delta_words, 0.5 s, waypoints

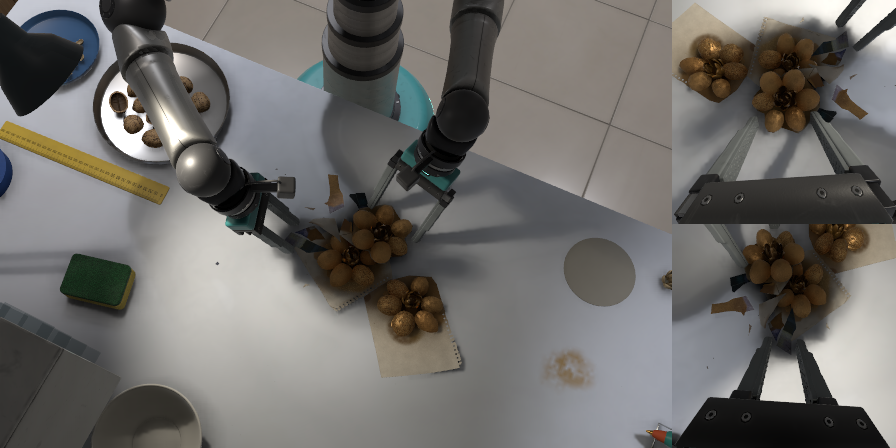R -68 1029 362, 43 90 -6, -16 1 -99, 35. L 101 1033 391, -32 90 -30, -78 -7 62, 77. Camera 1055, 0 94 35, 100 -1 0

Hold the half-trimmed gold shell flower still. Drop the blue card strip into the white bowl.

R right 3 down 13 near 1 tipaway 0 close 2 L down 5 tipaway 0 close 8
